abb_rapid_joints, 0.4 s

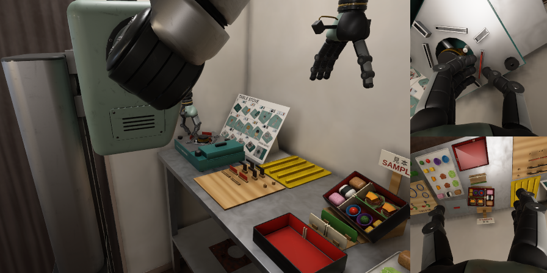R joints 140 13 -126 88 -72 49 67, 550 -102 1334, 0 0 -100, 0 100 0, 126, tips 0 -75 145, 23 74 147, 0 74 147, -23 74 147. L joints 56 86 -78 69 -64 12 37, 386 684 965, 9 -8 -99, -78 61 -12, 11, tips 0 16 144, 23 -13 146, 0 -13 146, -23 -13 146. Torso joints 888. Base. Camera 8 -621 1432, 31 89 -34, 94 -34 -3
T_ROB_R: MoveAbsJ [139.8,13.3,-126.0,87.6,-71.7,48.8,66.5], vmax, fine, tool0;
T_ROB_R: g_MoveTo 126.1;
T_ROB_R: Set_thumb [0.0,-75.3,145.1];
T_ROB_R: Set_index [23.0,73.7,146.7];
T_ROB_R: Set_middle [0.0,73.7,146.7];
T_ROB_R: Set_ring [-23.0,73.7,146.7];
T_ROB_L: MoveAbsJ [56.0,85.8,-78.4,68.9,-64.3,11.5,36.6], vmax, fine, tool0;
T_ROB_L: g_MoveTo 10.8;
T_ROB_L: Set_thumb [0.0,15.8,143.9];
T_ROB_L: Set_index [23.0,-12.7,146.0];
T_ROB_L: Set_middle [0.0,-12.6,146.2];
T_ROB_L: Set_ring [-23.0,-12.5,146.0];
Set_torso [888.0];
Set_base [0.0,0.0,0.0];

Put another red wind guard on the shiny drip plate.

T_ROB_R: MoveAbsJ [139.8,13.2,-126.1,87.5,-71.7,48.8,66.4], vmax, fine, tool0;
T_ROB_R: Set_index [23.0,73.6,146.8];
T_ROB_R: Set_middle [0.0,73.6,146.8];
T_ROB_R: Set_ring [-23.0,73.6,146.8];
T_ROB_L: MoveAbsJ [57.5,88.3,-75.1,82.9,-67.4,5.4,54.7], vmax, fine, tool0;
T_ROB_L: g_MoveTo 13.0;
T_ROB_L: Set_thumb [0.0,16.4,144.9];
T_ROB_L: Set_index [23.0,-14.5,147.0];
T_ROB_L: Set_middle [0.0,-14.8,146.2];
T_ROB_L: Set_ring [-23.0,-14.5,147.0];
